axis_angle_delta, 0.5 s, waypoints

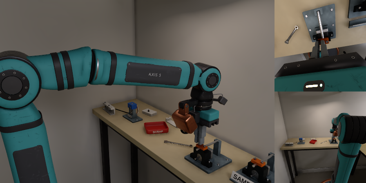R 315 -426 88, 0 0 -100, -73 -68 0, 7. Camera -504 -324 526, 94 13 -31, 13 -99 -1

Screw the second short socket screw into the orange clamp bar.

position: 0.0 0.0 0.0; rotation: 0.25 -0.56 0.79 0.7; gripper: 2.2
